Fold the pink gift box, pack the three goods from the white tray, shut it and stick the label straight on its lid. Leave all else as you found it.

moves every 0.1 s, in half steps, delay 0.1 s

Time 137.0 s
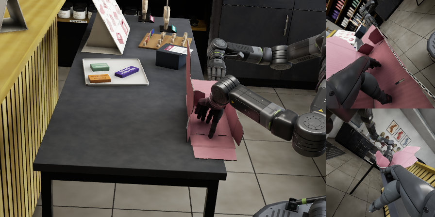C526 R575705727497585447495447416096t515488623i521605624m504606625r487606622l473600605e648686787 L558701635483599502506503400096t515511622i520404626m504394625r488393621l472397603e618662555

R486508446498500500500t500513500i500488500m500489500r500490499l499492502
R491512436t500512500i500488500m500488500r500489500l499496500e486512480
R497512432496500500500t500512500i500489500m500488500r500489500l500499499e488514480
R497500434t501510500i500496500m500498499l500502499
R497480444t501524497i500489499m500495499r500494500l499501498
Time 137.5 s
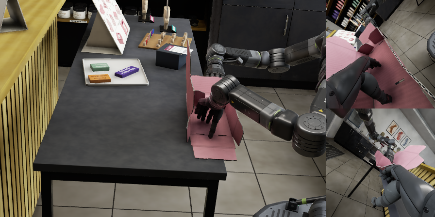C526 R573707714497584445495445417063t515507624i521585625m504585626r488588622l473583611e645689782 L558701635483599502506503400096t515511622i520404626m504394625r488393621l472397603e618662555

R496458450t503536492i499481498m500491498
R496446450502500500500t500496500i500499500m500498500l500497499
R494448446l500501499 Li502505501
R483454442500498500500
R474460446494496500500m500504501
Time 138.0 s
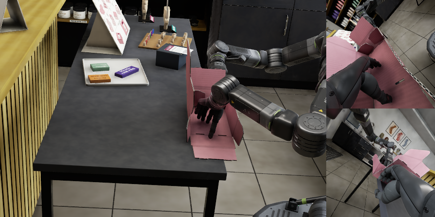C526 R573697700497584445495445417042t516521623i521578625m504579625r488582622l473582609e639687778 L558701635483599502506503400096t515511622i520404626m504394625r488393621l472397603e618662555

R464454460488494500500
R458448472484494500500
R454446470484494500500m500503500e456474460 Li501505501
R458458458488494500500e456474456
R466478446496496500500e462478454
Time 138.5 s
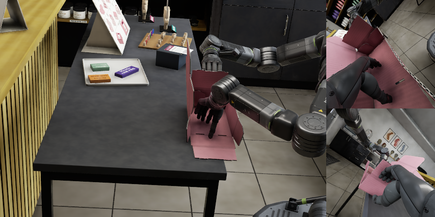C526 R565684689499578437499437422055t515512624i521581625m504582626r488582622l473584609e629683768 L558701635483599502506503400096t515511622i521404626m504394625r488393621l472397603e618662555

R477496440506498500500e468480458
R488506446522500500500
R494512458534500500500i500503500
R498514470538500500500i500503500
R498516480538500500500
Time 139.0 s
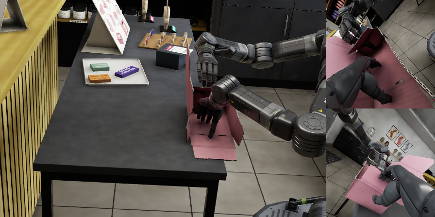C526 R560682677501584445501445416055t515512624i521581625m504583625r488582622l473584609e620675760 L558701635483599502506503400096t515510622i521404626m504394625r488393621l472397603e618662555

R498516486536500500500i500500501m499501501
R496514492528500500500i500499500
R496508496516500500500
R496506500
Rm500500501
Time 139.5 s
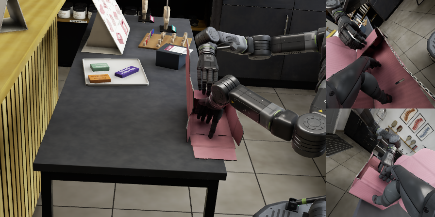C526 R560685674501595469501469405056t515511624i521582625m504583625r488582622l473584609e616666756 L558701635483599502506503400096t515510622i521403626m504394625r488393621l472397603e618662555

Li501505501
hold
hold
hold
hold
Rm500499500
hold
hold
hold
hold
Rm501499500
hold
hold
Rm500499500
Li501504501
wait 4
Rm500498500
hold
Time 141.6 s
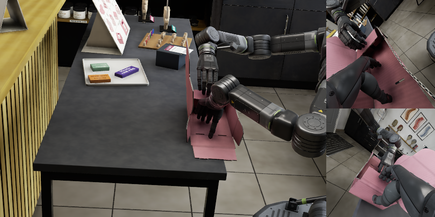C526 R560685674501595469501469405055t515511624i521581625m504582625r488582622l473584609e616666756 L558701635483599502506503400096t515510622i521403627m504394625r488393621l472397603e618662555

R498504502 Li500503500
hold
hold
hold
hold
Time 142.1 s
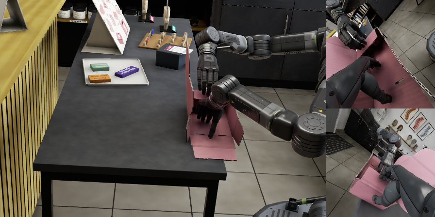C526 R560685674501595469501469405055t515511624i521581625m504582625r488582622l473584609e616666756 L558701635483599502506503400096t515510622i520403626m504394625r488393621l472397603e618662555

R496518498508500500500t500503500i500498500m500497500r500498500l500497500 Li501504501
R496530494516500500500t500506500i500495500m500495500r500495500l500494500 Li501505501
R496536494518500500500l500494500
R496534500514500498500t500505500i500495500m500501500r500495500l500494500 Li501506501
R498532504510500498500t499500500i499500500m500501500r500495500
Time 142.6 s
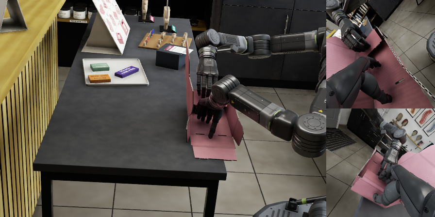C526 R560690673500598478502478402047t515516624i521577625m504578625r488578622l473578609e615665754 L558701635483599502506503400096t515510622i520403626m504394625r488393621l472397603e618662555

R498528506508500500500t500506500i500497500m500499500
R498524506508500500500e498494500
R496520506508500500500t500506500i500496500m500497500l500499500
R496516506508500500500t500505499i500496499m500497500r500498500l500497500
R498518506510500500500i500495499m500497500
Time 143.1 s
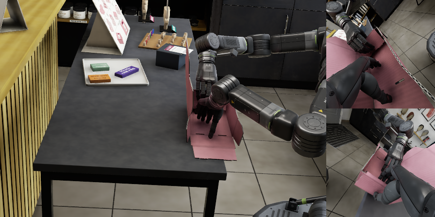C526 R560695675500599485502485401040t515521624i521576625m504577625r488574622l473575609e614664754 L558701635483599502506503400096t515510622i520403626m504394625r488393621l472397603e618662555

R498518508510500500500t500504500i500495500m500497500r500498499l500497500
R496518510510500498500r500497499
R496518512510500498500t500502500 Li501506502
R496518514510500498500r500499500
R496518516512500500500t500501499
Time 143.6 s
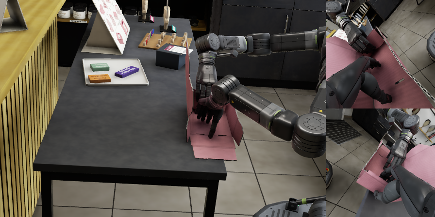C526 R560697676500600492502492400035t515525624i521575625m504575625r487573621l472572609e614663753 L558701635483599502506503400096t515510622i520403626m504394625r488393621l472397603e618662556

R496520518512500498500r500500501
R496518516510502498500 Li502505501
hold
Li502504500
hold
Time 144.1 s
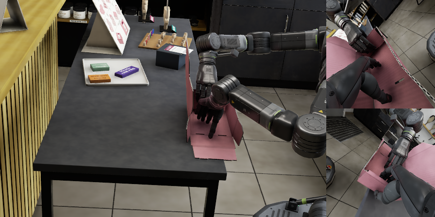C526 R560697676499600497502497400036t515525623i521576626m504576625r487575622l472572609e613661752 L558701635483598502507503400096t515509622i521403626m504394625r488393621l472397603e618662556

Rr500498499 Li502503500
R496502502500500500500
Li502504501
Rr500499500 Li502505502
Li501506502
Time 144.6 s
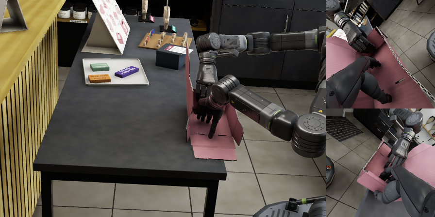C526 R560696676499600496502496400035t515525623i521575626m504575625r487574621l472572609e613661752 L558701635483599502507503400096t515510622i521402626m504394625r488393621l472397603e618662556

hold
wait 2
Li501504501
R498508510502500498500
R498516520504500498500 Li501503500
R498520524506502498500
